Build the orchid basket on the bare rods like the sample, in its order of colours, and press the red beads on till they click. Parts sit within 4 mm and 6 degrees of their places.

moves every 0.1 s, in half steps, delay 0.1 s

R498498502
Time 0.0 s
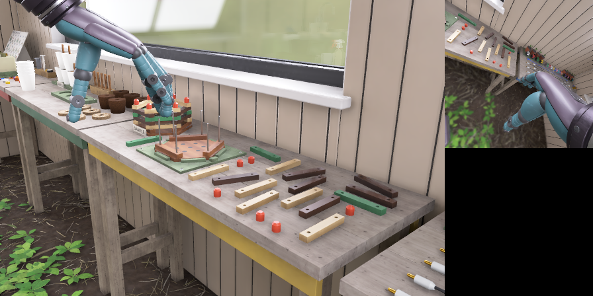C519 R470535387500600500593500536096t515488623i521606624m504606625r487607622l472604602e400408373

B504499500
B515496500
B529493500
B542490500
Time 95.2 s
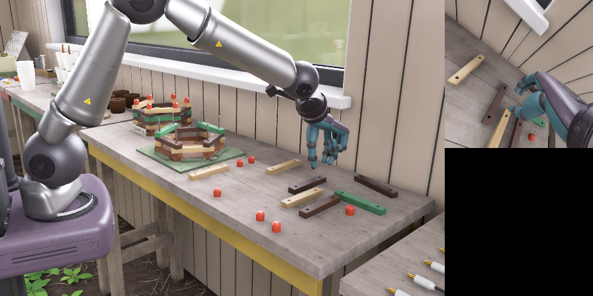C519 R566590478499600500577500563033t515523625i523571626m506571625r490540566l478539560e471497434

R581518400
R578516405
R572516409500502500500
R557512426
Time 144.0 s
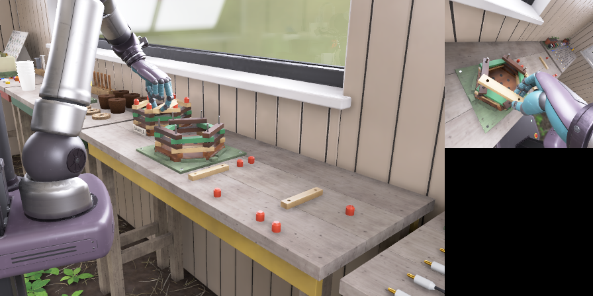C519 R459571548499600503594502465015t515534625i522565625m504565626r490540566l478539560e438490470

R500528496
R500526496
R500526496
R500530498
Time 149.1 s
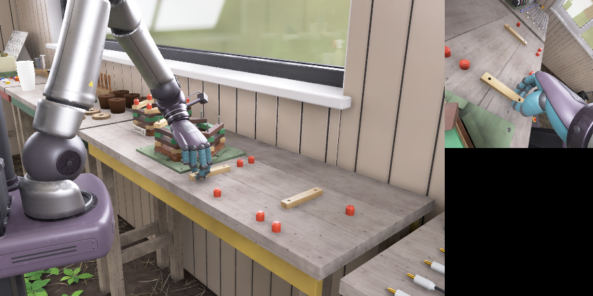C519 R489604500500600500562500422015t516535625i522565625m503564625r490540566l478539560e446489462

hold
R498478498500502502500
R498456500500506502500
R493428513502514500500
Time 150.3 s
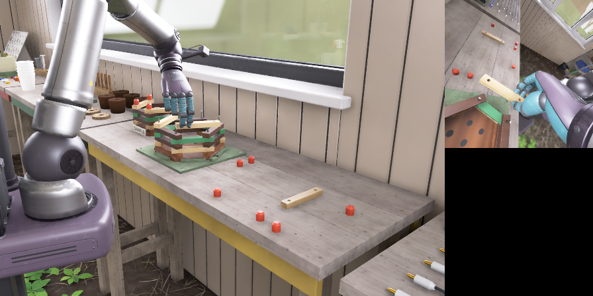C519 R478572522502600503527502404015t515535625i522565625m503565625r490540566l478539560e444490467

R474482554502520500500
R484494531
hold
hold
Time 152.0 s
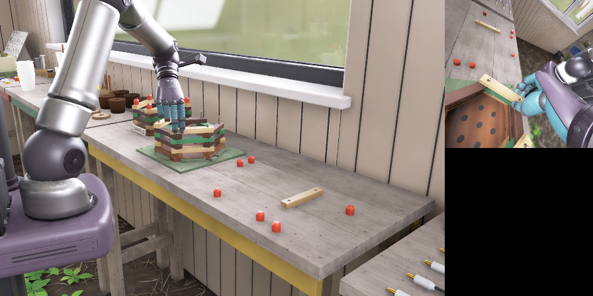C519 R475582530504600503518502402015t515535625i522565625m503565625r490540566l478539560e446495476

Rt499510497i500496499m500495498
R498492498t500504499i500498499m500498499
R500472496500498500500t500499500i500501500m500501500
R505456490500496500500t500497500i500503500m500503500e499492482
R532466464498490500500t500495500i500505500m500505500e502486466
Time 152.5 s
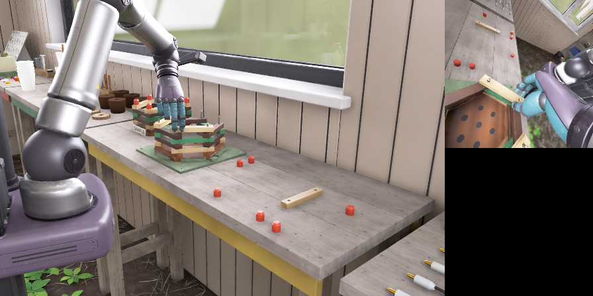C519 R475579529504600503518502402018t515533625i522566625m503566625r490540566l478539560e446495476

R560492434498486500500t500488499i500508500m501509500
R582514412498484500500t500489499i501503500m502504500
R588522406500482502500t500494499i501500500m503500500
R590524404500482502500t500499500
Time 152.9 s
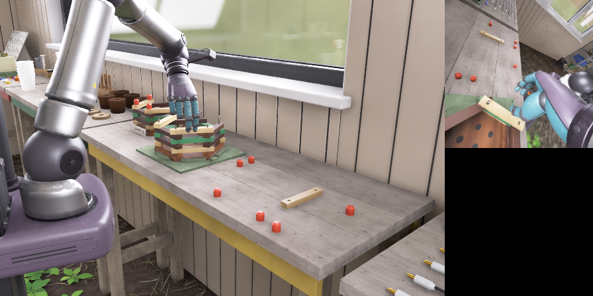C519 R486578518503600502526501403036t515522624i523573625m504573625r490540566l478539560e446492468

R590524402498482502500t500502500
R592526402498482500500
R590526404498482500500
R590526404498482500500
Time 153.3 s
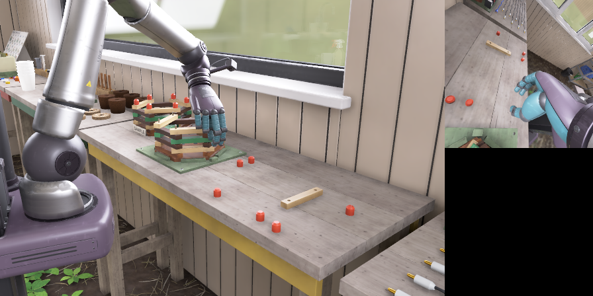C519 R504584499501600502538501408033t515523624i523571625m506571625r490540566l478539560e447489459

R590524404498482500500
R590524404498482500500
R590524404500482500500
R590526404500484500500
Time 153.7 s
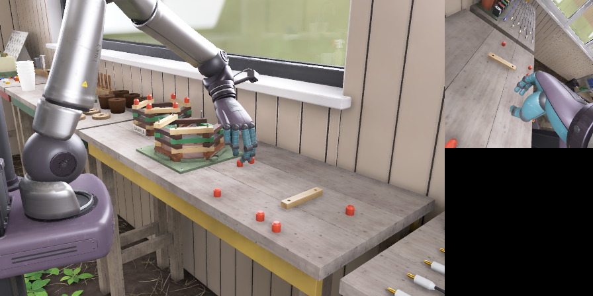C519 R519588485500600501547501412033t515523624i523571625m506571625r490540566l478539560e448488456

R590526404498484500500e533506480
R588526404498484498500e539510479
R584522410498484498500
R567518425500486498500
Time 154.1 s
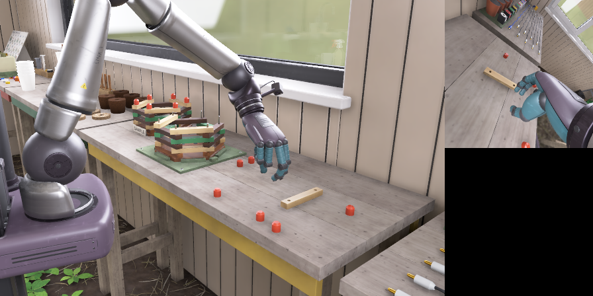C519 R535593468500600500556500417033t515523624i523571625m506571625r490540566l478539560e454490453

R551514446500490500500
R528506468
hold
hold
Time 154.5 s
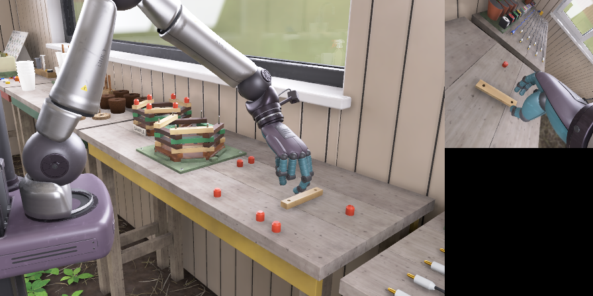C519 R543595459499600500561501420033t515523624i523571625m506571625r490540566l478539560e459491451

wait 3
R498500500
hold
R498500500
hold
hold
R498518500
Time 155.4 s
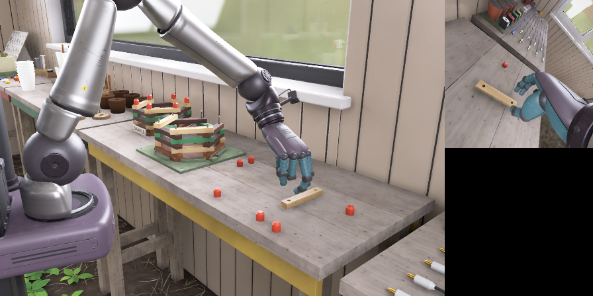C519 R543595459500600500560500420033t515523624i523571625m506571625r490540566l478539560e459491451

R498536500
R498548498
R498546498
R498530498500498498500
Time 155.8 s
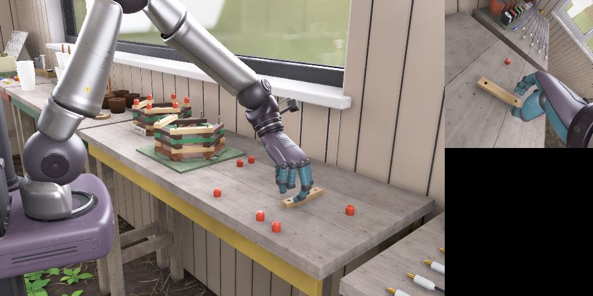C519 R543601459499600500560500420033t515523624i523571625m506571625r490540566l478539560e461493452

hold
hold
R500498498500500500500
hold
Rt501507500i498497500m498496501
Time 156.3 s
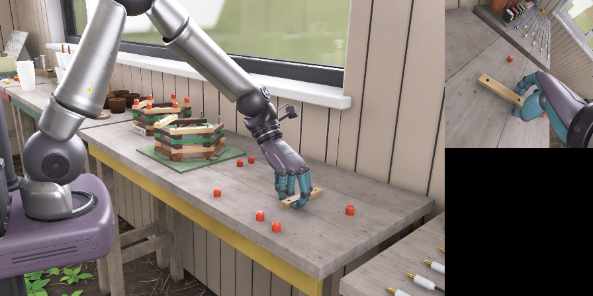C519 R543604459500600500561500421033t515523624i523571625m506571625r490540566l478539560e463494453

Rt500509500i499495500m498495500
Rt501509500i499495500m498495500
Rt501510499i500494499m499494499
Rt501511499i500494499m500494499
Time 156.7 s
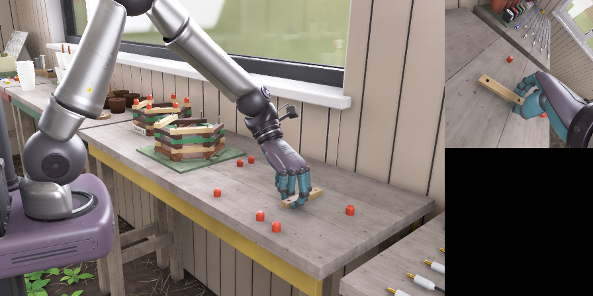C519 R543604459500600500561500421021t515531624i522567625m504566625r490540566l478539560e463494453

Rt501512498i500493499m500494498
Rt501514496i500493498m501493497
Rt500514496
Rt499514496
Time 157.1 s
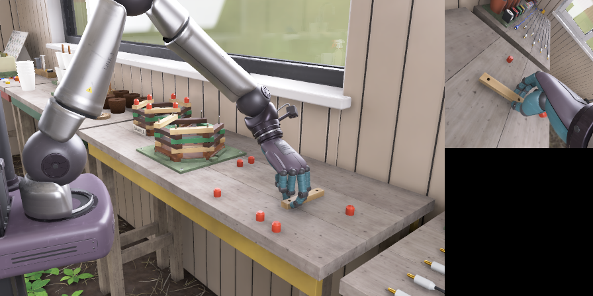C519 R543604459500600500561500421015t516534625i523565625m503564625r490540566l478539560e463494453

Rt499514496i499493498
Rm500494498
hold
hold
R498478498500498500500
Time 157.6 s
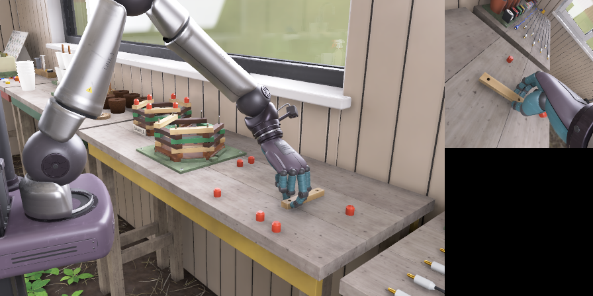C519 R543604459500600500561500421015t516534625i522565625m504564625r490540566l478539560e463494453

R496454502500492500500
R491436517500480500500
R482432535502468500500
R472442560502460500500
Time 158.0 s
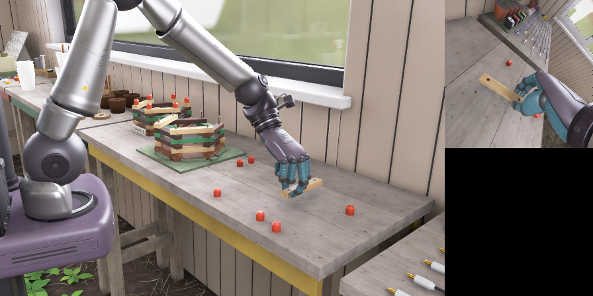C519 R542596461500600500567500426015t515534625i522565625m504564625r490540566l478539560e459491451

R465454579502456500500
R458464591500454500500
R458468593502454500500
R456468593502456500500
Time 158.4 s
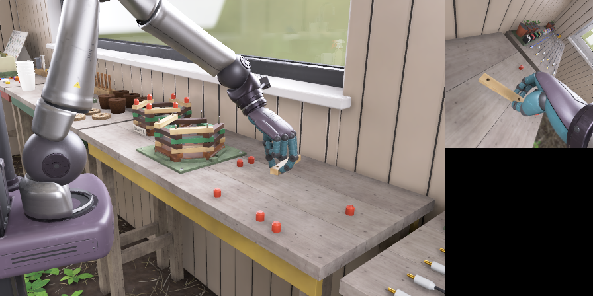C519 R536588475500600500584500446015t515534625i522565625m504564625r490540566l478539560e450488449

R458468593502456500500
R458466595502456500500
R458466593502454502500
R456466593502454502500
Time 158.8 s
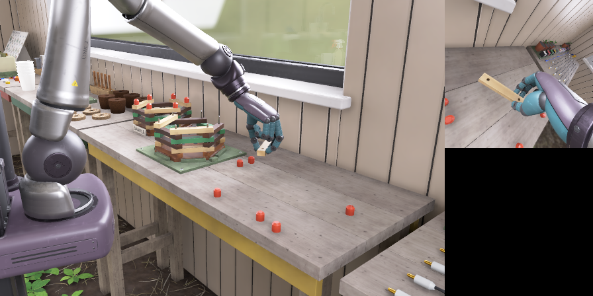C519 R529583492500600501596501471015t515534625i522565625m504564625r490540566l478539560e444486448

R456466593502456502500
R456468593502456500500
R458468593502456500500
R458466595502454500500
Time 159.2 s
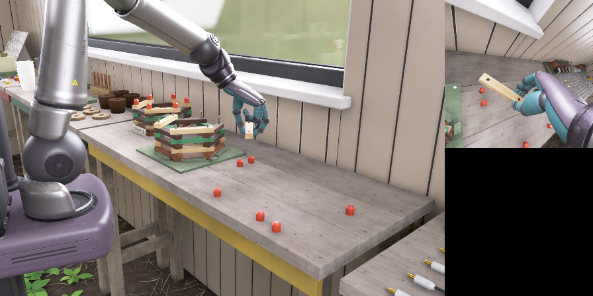C519 R521577509498600501600502499015t515534625i522565625m504564625r490540566l478539560e441485447

R458468593502456502500e512502501
R458472593502456502500
R458476593500456502500
R456482595500454502500
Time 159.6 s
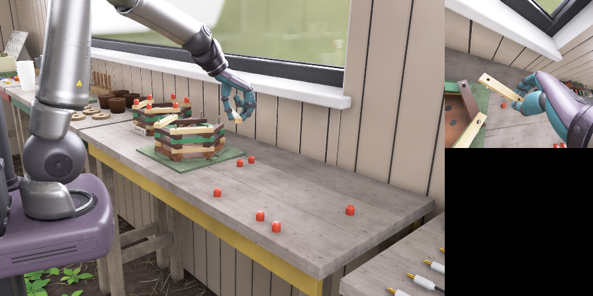C519 R514572526497600501597502526015t515534625i522565625m504564625r490540566l478539560e442485448

R456486597502454500500
R456494597502456500500
R458496593502458500500
R463500577502464502500
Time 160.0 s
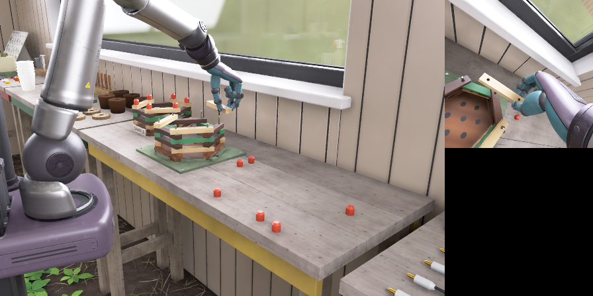C519 R506570544497600500586503552015t515534625i522565625m504564625r490540566l478539560e448487452

R472500558502472502500
R484500531
hold
R496500500500498500500
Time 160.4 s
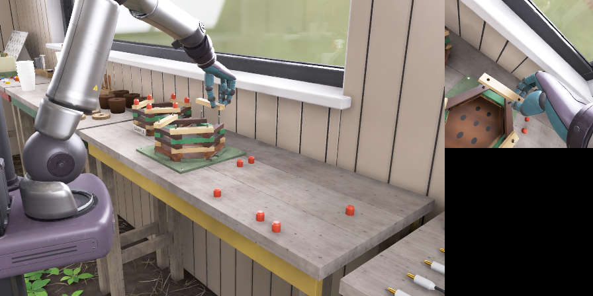C519 R502570554496600500577503564015t515534625i522565625m504564625r490540566l478539560e453490456

R498498498
hold
R500500498
R500510496
R500522496
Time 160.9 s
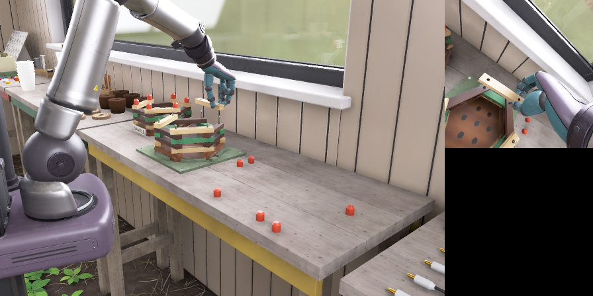C519 R502571554496600500576503565015t515534625i522565625m504564625r490540566l478539560e453490456

R500528496
R500526498
R500524498
R498526498
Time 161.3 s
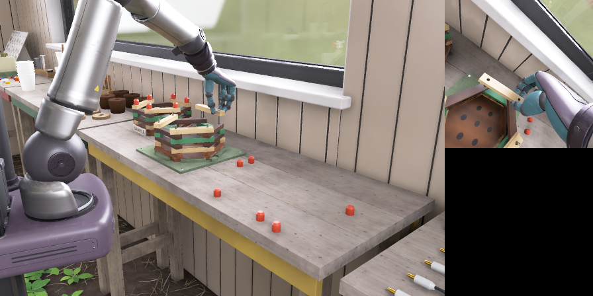C519 R502575554496600500576503565015t515534625i522565625m504564625r490540566l478539560e454490457

R498532496
R498534496
R500524498
hold
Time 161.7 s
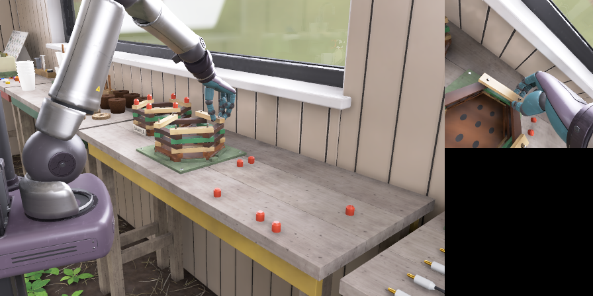C519 R502582554496600500576503565015t515534625i522565625m504564625r490540566l478539560e455491459

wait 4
R500498496
hold
hold
hold
Rt500511497i500495498m500495498
R500494498t500504499i500498499m500498499
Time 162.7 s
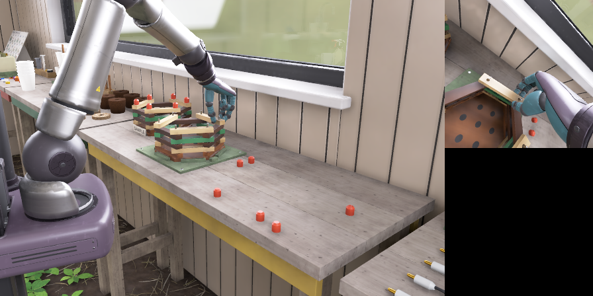C519 R502582554496600500576503565015t515534625i522565625m504564625r490540566l478539560e455491459

R500478498500498500500t500499500i500501500m500501500
R502460494500496500500t500497500i500503500m500503500
R520460473500490498500t500495500i500505500m500505500
R543474449500484498500t500489499i500507500m501507500e513496453
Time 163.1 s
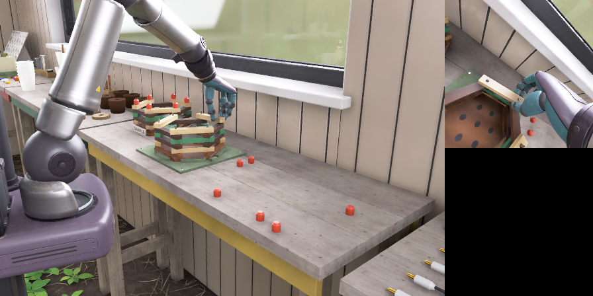C519 R502578554496600500575503566020t515532625i523567625m503567625r490540566l478539560e455491457

R560508432500480498500t500492499i501503500m502503500e529502450
R565536425502480498500t500496499i501499500m502499500e539508451
R563558428502480496500e547516457
R561564428502480496500m501499500
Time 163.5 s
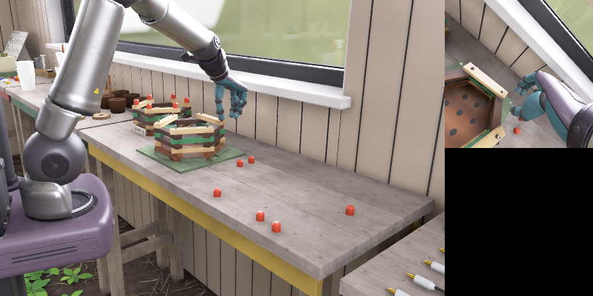C519 R511579544497600499568502573032t515523624i523571625m505571625r490540566l478539560e458491450

R558564432502480496500
R554560436502482498500
R545548449500486498500
R531534462500490498500
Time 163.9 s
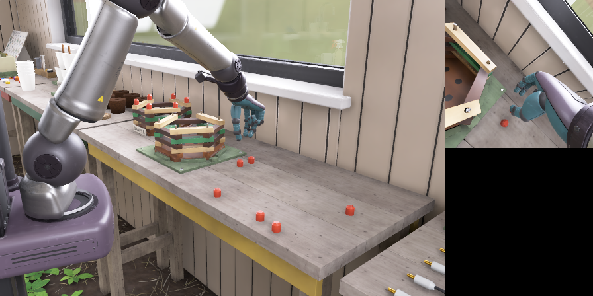C519 R522590532499600500559500581031t515524624i524569625m506569625r490540566l478539560e468495442

R517518479
hold
hold
hold
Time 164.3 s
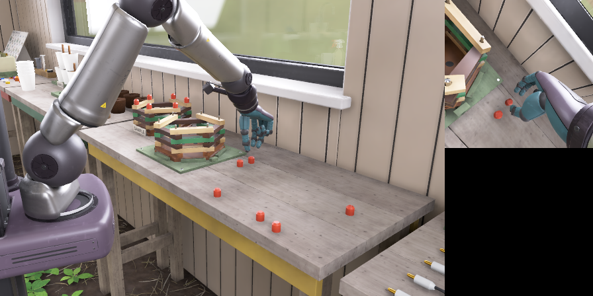C519 R527595527500600500555500583031t515524624i524569625m506569625r490540566l478539560e473498438

R498516498
R498536496
R498548496
R498546498
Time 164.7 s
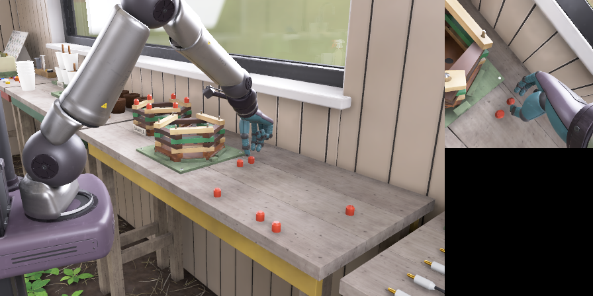C519 R526599527500600500555500583031t515524624i524569625m506569625r490540566l478539560e474499439

R498530498
hold
hold
hold
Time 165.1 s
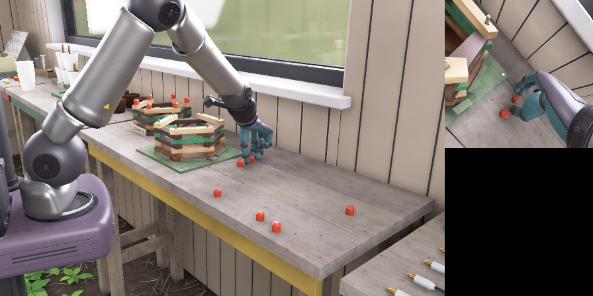C519 R526604527500600500555500583031t515524624i524569625m506569625r490540566l478539560e476500442

Rt500506500i498497500m498496500
Rt500509500i499496500m498495499
Rt500509500i499496500m498495499
Rt501510499i500495499m499494499
Rt501510498i499495499m500495499
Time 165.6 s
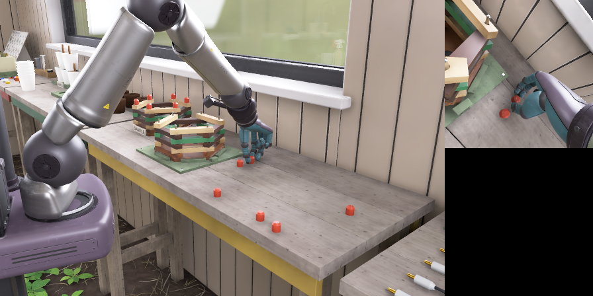C519 R526604527500600500555500583019t516531624i522566625m504565625r490540566l478539560e476500442

Rt502511498i499495499m500495499
Rt501511497m500495498
Rt501513496i500495499m500495498
Rt500514496i500494499
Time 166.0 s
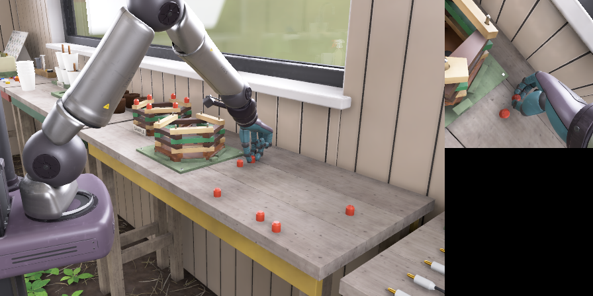C519 R526604527500600500555500583010t516537624i522564625m504561624r490540566l478539560e476500442

Rm501496499
Rt499514495
Rt499515495
hold
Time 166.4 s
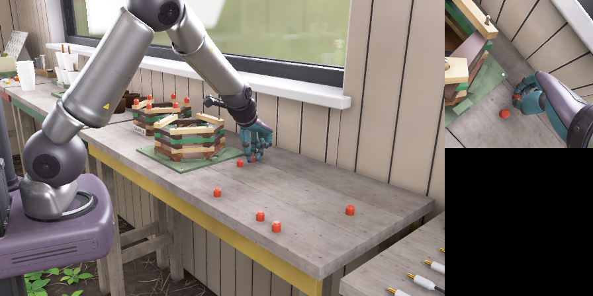C519 R526604527500600500555500583009t516539624i523565626m504561624r490540566l478539560e476500442

R498498498
R498480498
R498458500
R489430511502498500500
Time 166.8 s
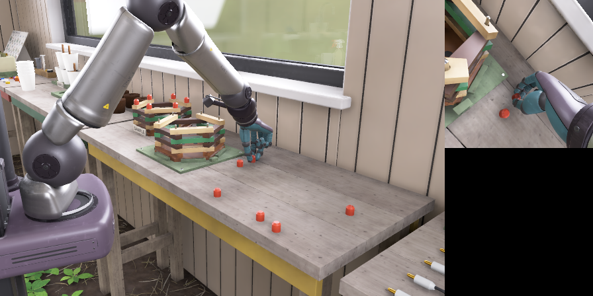C519 R526602527500600500555500583009t515540624i523566626m504562625r490540566l478539560e475499440

R476416524
R459412541502500500500
R445416554502500500500
R434420565504500500500
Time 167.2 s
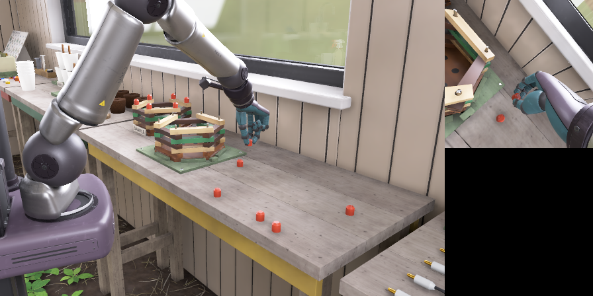C519 R522588532500600501555499584009t515540624i523566626m504562625r490540566l478539560e467495440

R432426567
R432436567504500498500
R434450565
R444468556
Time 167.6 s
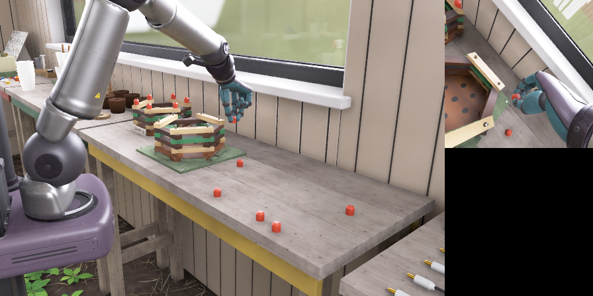C519 R510576544501600503555497584009t515540624i523566626m504562625r490540566l478539560e459491446

R457482543502500500500e492498523
R475494522e499500512
Re502500504
R496498500
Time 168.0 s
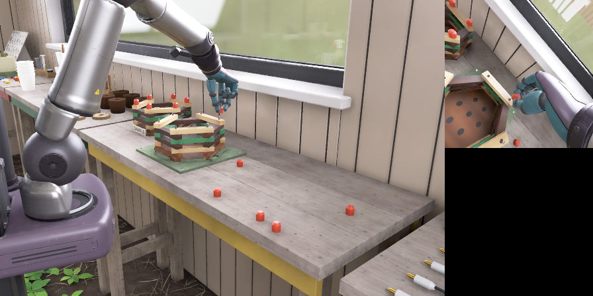C519 R503573552501600503555497584009t515540624i523566626m504562625r490540566l478539560e458490449

hold
hold
hold
R498510496
R498520494
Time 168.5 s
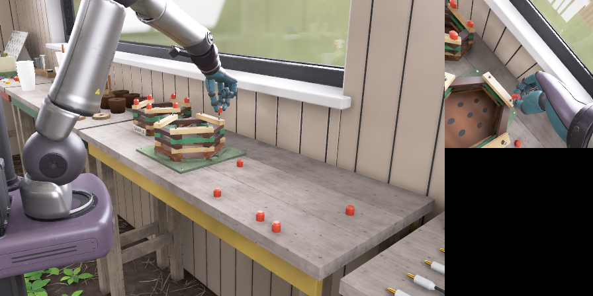C519 R503573552501600503555496584009t515540624i523566626m504562625r490540566l478539560e458490449

R498528494
R500526496
R500518496
hold
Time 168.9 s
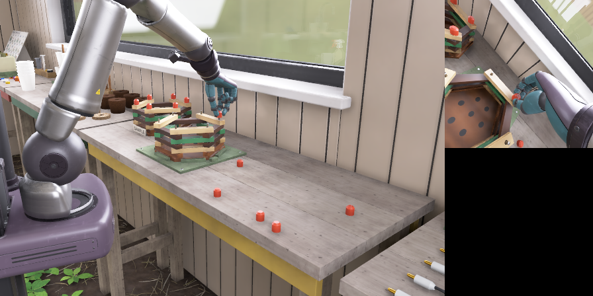C519 R503577551501600503555496584009t515540624i523566626m504562625r490540566l478539560e459491450

hold
hold
Rt500507498i499496499m500497499
R500500498t500501500i500499500m500500501
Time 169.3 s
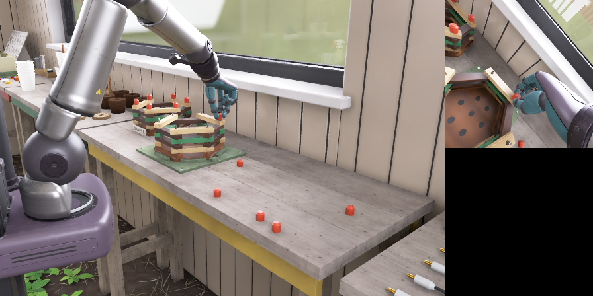C519 R503578551501600504555496584009t515540624i523566626m504562625r490540566l478539560e459491450

Rt500498500i500502500m500502500
Rt500496500i500504500m500504500
Rt500486500i500510500m500510500
Rt500485500i500508500m501510500
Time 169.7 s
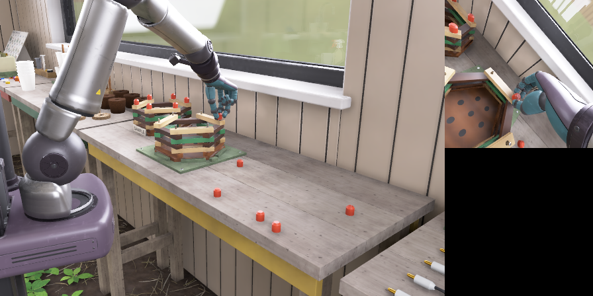C519 R503578551501600503555496584014t515537624i523568626m504564625r490540566l478539560e459491450

Rt500490500i501501500m502503500
R498496498i501495500
R498496498i501495499
R498492498m501499500
